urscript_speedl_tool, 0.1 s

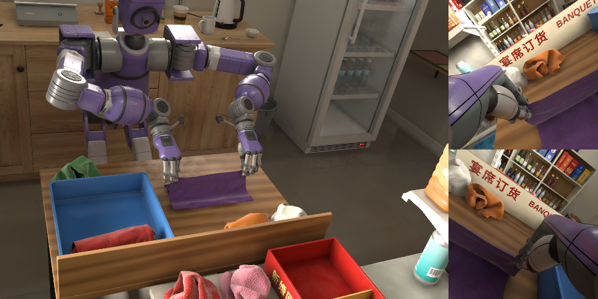R -26 853 1187, 16 96 -24, 36 -29 -89, 0, tips 14 43 125, 20 51 126, 4 50 126, -12 47 122. L 207 855 1280, 6 96 -28, -37 28 89, 0, tips 16 -42 126, 23 -53 127, 4 -46 125, -13 -47 122. Base. Camera 927, 8 52 85, 99 -16 0

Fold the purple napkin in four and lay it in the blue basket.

speedl(in_tool([0.000, -0.076, 0.031, -0.05, 0.02, 0.00]), a=5) # right
rq_move(255) # right
set_thumb([0.000, 0.000, 0.000]) # right
set_index([0.000, 0.000, 0.000]) # right
set_middle([0.000, 0.000, 0.000]) # right
set_ring([0.000, 0.000, 0.000]) # right
speedl(in_tool([-0.003, 0.059, 0.043, 0.14, -0.01, 0.02]), a=5) # left
rq_move(255) # left
set_thumb([0.000, 0.000, 0.000]) # left
set_index([0.000, 0.000, 0.000]) # left
set_middle([0.000, 0.000, 0.000]) # left
set_ring([0.000, 0.000, 0.000]) # left
set_base([0.000, 0.000, 0.00])
